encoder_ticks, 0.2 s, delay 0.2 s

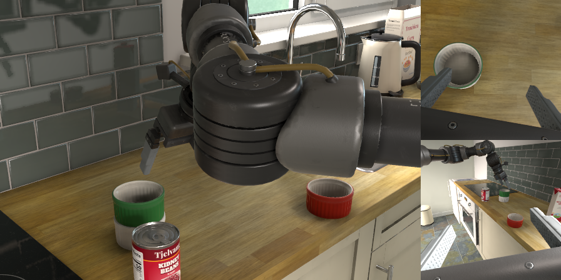R joints 39 33 -12 122 -65 20 -123, 454 -94 255, 2 100 -7, 97 0 26, 110. L joints 91 71 -78 87 -76 -18 -60, 583 605 151, 50 18 -85, 32 -95 -1, 110. Torso joints 681. Camera -231 764 508, 90 -24 -36, -26 -97 0
2496,2428,1912,3433,1303,2273,646,110,3087,2861,1156,3041,1186,1841,1366,110,681

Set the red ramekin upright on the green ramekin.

2496,2428,1912,3433,1303,2272,646,110,3178,2820,1038,3207,1186,1859,1494,110,681
